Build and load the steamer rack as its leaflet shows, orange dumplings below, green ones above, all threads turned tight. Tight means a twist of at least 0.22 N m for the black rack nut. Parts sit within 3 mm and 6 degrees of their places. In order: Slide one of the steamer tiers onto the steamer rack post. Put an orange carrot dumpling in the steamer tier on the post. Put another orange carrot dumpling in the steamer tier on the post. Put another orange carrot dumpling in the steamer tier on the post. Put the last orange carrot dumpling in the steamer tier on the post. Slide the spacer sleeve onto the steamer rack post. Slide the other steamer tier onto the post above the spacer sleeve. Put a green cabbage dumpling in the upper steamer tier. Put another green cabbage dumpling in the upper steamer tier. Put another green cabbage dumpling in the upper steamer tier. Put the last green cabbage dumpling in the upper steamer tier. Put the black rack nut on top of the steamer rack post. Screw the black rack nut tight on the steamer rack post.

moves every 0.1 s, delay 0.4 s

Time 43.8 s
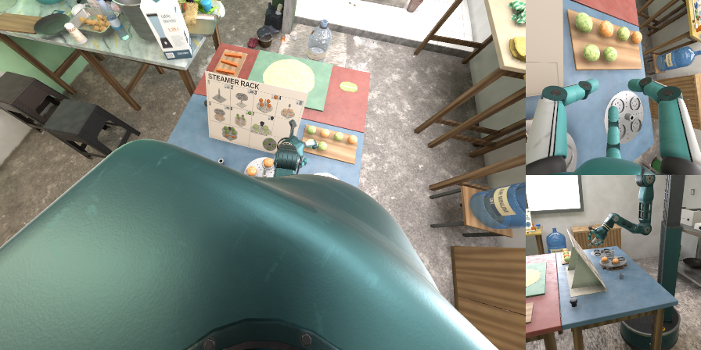C569 R546662337565570529560476424051t500466653i530517653m470517652e508642246 E537570

R530515545495510510500
R524515546495509509500
R516516542496507507500
R508514533497505505500
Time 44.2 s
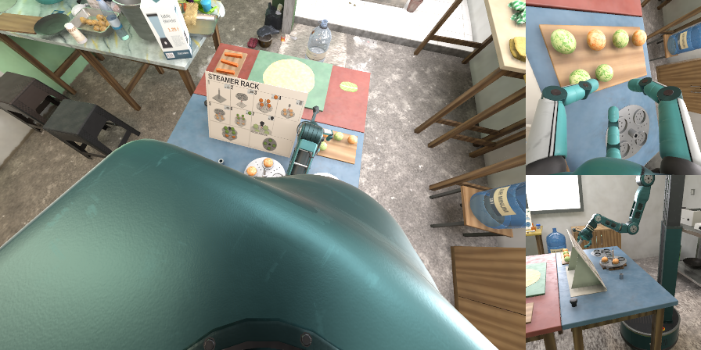C569 R563668352558580514551478416052t500466653i530517653m470517652e517638270 E537570

R502512520499503503500
R499509509500501502500
R499506503
hold
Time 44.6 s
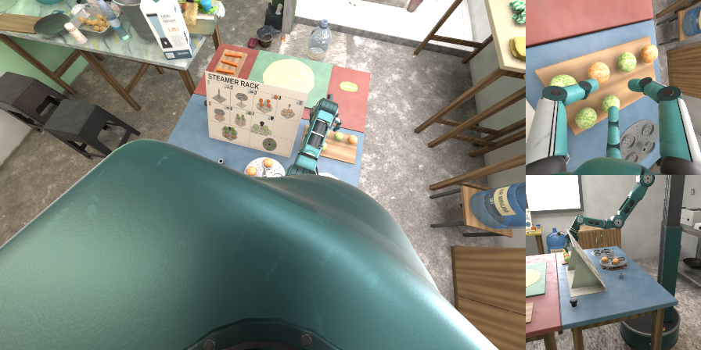C569 R574675370548588500541477412052t500466653i530517653m470517652e528624293 E537570

R500501501
hold
hold
hold
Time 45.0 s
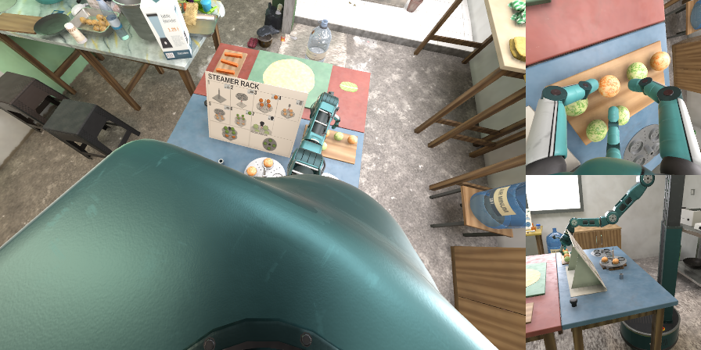C569 R574679375545589497540477411052t500466653i530517653m470517652e530618300 E537570

hold
R502508499
R503516499t500503500i498499500m502499500
R503518500t500504499i496498499m504498499
R503514501t500502500i498499500m502499500
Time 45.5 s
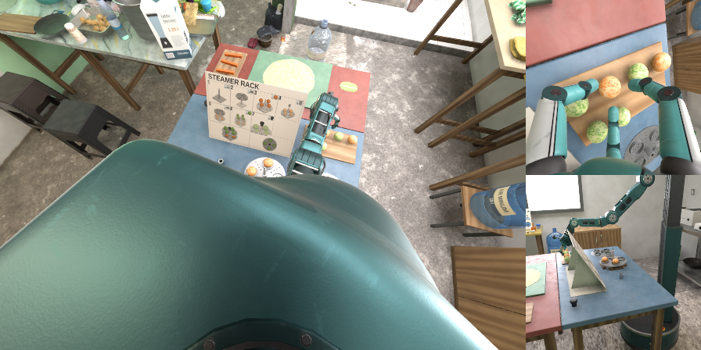C569 R574679375545589498540477411052t500466653i530517653m470517652e530618300 E537570

R502509500t500505500i496498500m504498500
Ri496498500
Rt500505500i496498500m504498500
R500500500t500502500i496498500m504498500
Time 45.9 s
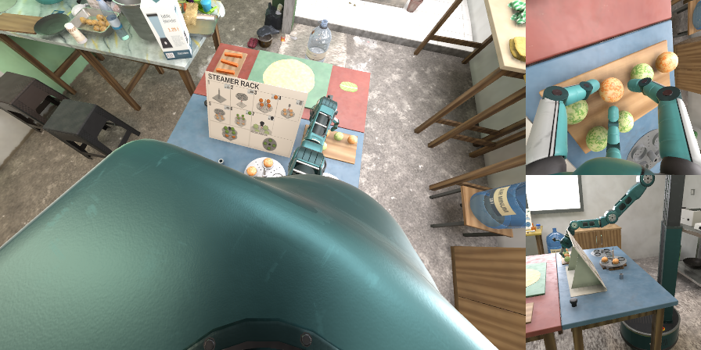C569 R575684375545589497540477411048t500468652i528516652m472516652e531616301 E537570

Ri499500500m501499500
Rt500504498i495497498m505497498
R500500500t500508497i491495496m509495496
R499495498500497500500m510494496
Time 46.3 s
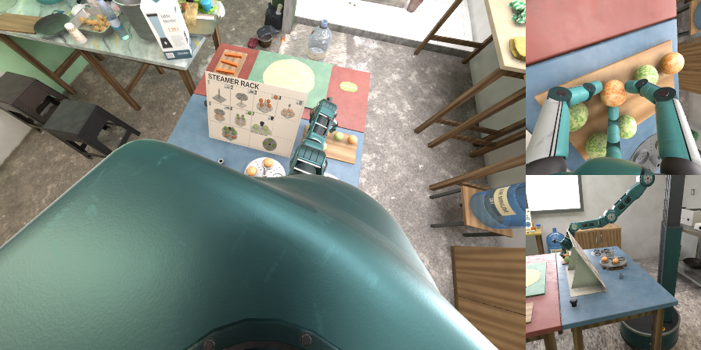C569 R576686375545589498540477411040t500472653i524514652m475515653e532616302 E537570

R497488495500494500500m508495497
R493479487500489500500t500506498i493496497m507496497
R489473478500486500500i494496498
R484472468500484500500t500505499m506496498
R480474461499482500500
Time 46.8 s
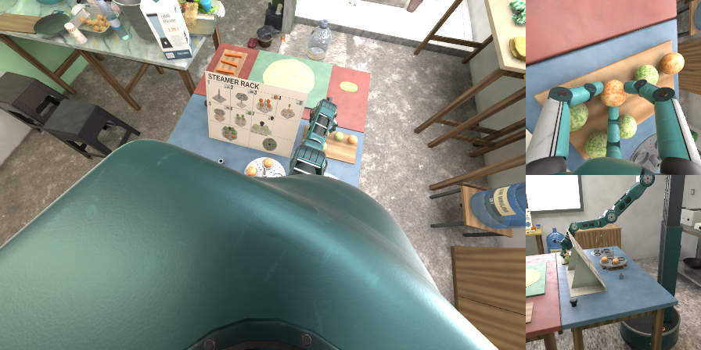C569 R576686375545589498541477412037t500474652i523513652m476514652e531616301 E537570

R475480456499481500500i494497498
R471486456499481500500t500504498
R468493456499481500500i495497498m505497498
R466498458499480500500
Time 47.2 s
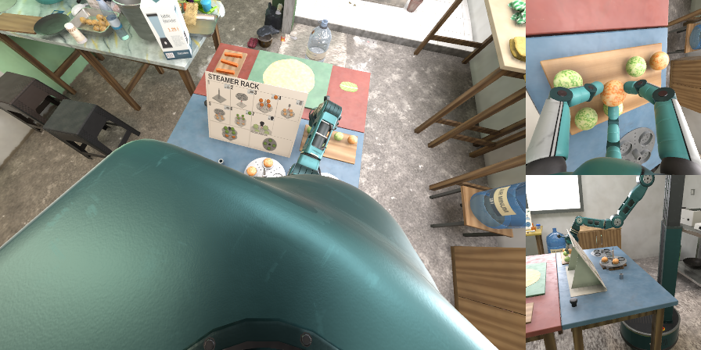C569 R571676367545589507557478421036t500474652i523513652m476514652e528627289 E537570

R464503460499480500500
R463506461499481500500
R461509463499481500500
R460510464499480501500
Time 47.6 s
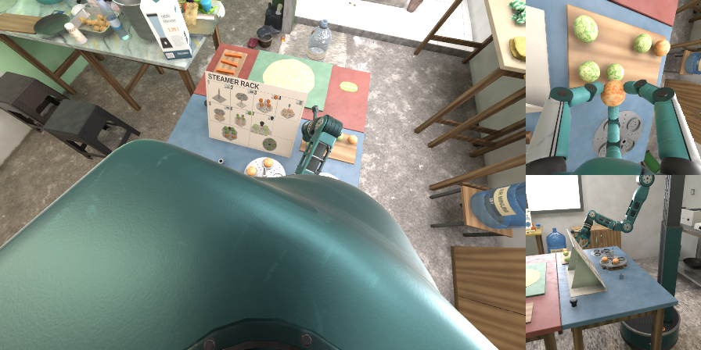C569 R559669349541589520577478440036t500474652i523513652m476514652e521636272 E537570

R459511466499480501500
R459511468499481500500
R461510471500482500500
R465508475500484501500
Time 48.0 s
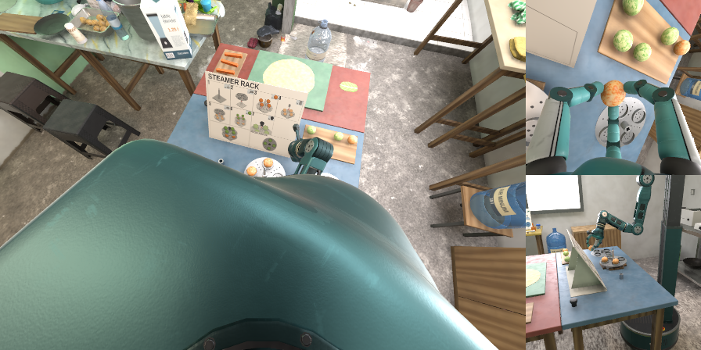C569 R544671333535589530590477464036t500474652i523513652m476514652e512641255 E537570

R472506481499487501500t500503499i496498498
R479505486499489500500t500502500i497498499m503498499
R486504491500491500500
R492503495500494501500t500502499
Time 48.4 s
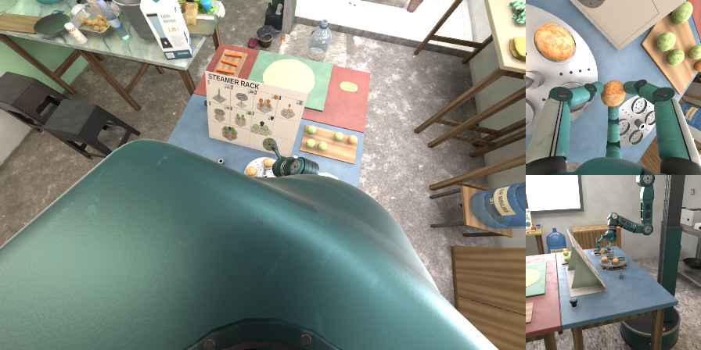C569 R527675320525589538597477490036t500474652i523513652m477514652e505642239 E537570

R497502498500497501500
R499502499
R500501500500499500500
R500500500
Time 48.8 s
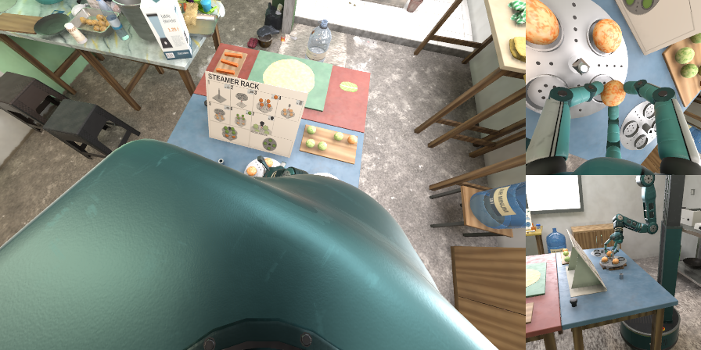C569 R517677314518589542597477507036t500474652i523513652m476514652e502640231 E537570

hold
hold
hold
R500503499
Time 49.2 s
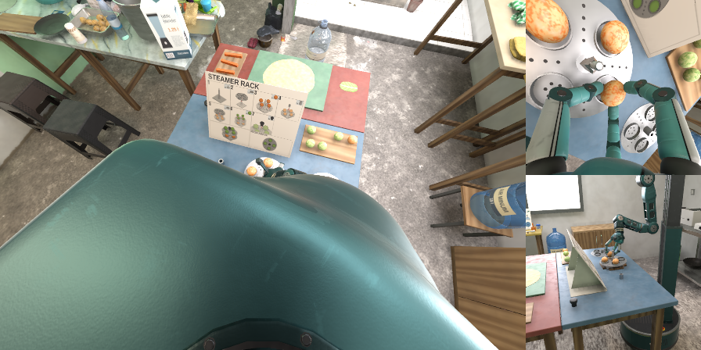C569 R516678313516589542597478510036t500474652i523513652m476514652e502640230 E537570

R500505499
R500506499
R500505499i498498499m502499499
Rt500501500i499499500m501500500
Rt500499500i501500500m499500500
Rt500498500i501501500
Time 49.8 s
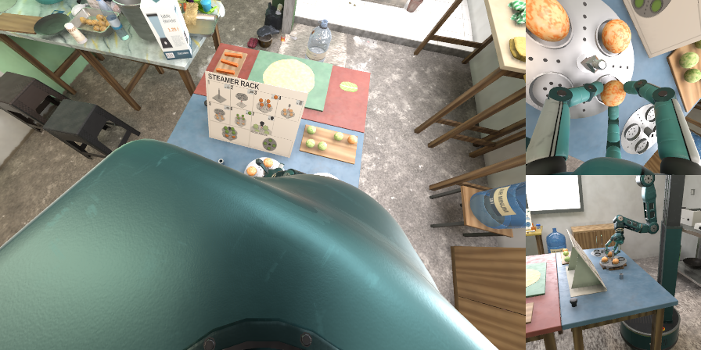C569 R516679313516589543597478510036t500474652i523513652m476514652e502640230 E537570

Rt500497500i502501500m498501500
R500499500t500497500i502501500m498501500
Rt500493501i505503500m495503500
Rm494503500
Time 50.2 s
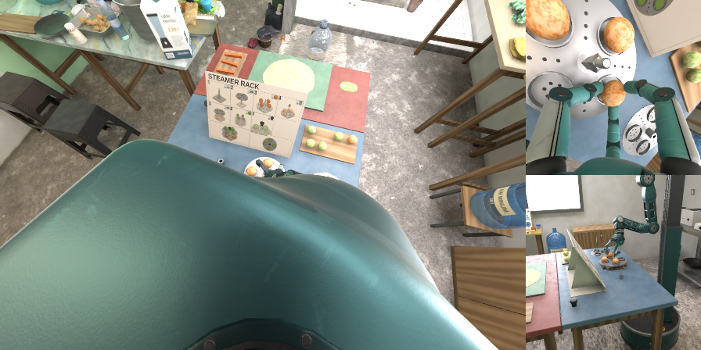C569 R516680313516589543597478510037t500474652i524514652m476514652e502640229 E537570

hold
R500499500t500498500i502501500m498501500
R500494500t500495500i505503500m497502500
R501487500500500499500
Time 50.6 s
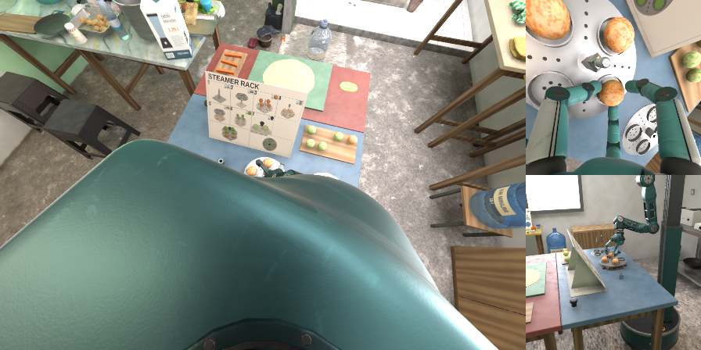C569 R516680312516589542597478510044t500470652i526515652m474515652e502640229 E537570

R505481502501503497500
R512478505503506495500
R524478512506509493500
R536479519508512491500
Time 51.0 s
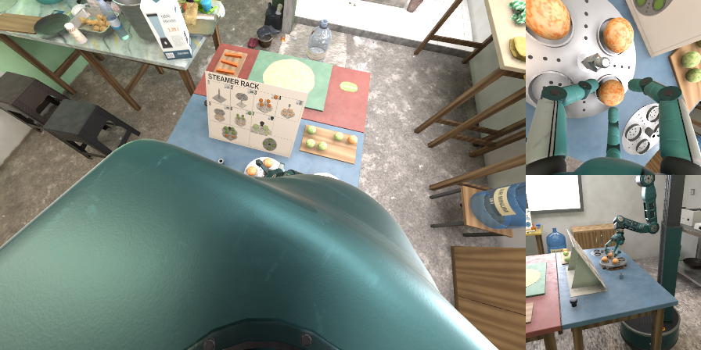C569 R516680312516589542597478510053t500465653i530517652m469518652e502640229 E537570

R543483524509514490500
R545488527509514489500
R545494528509514490500
R545498529509515490500
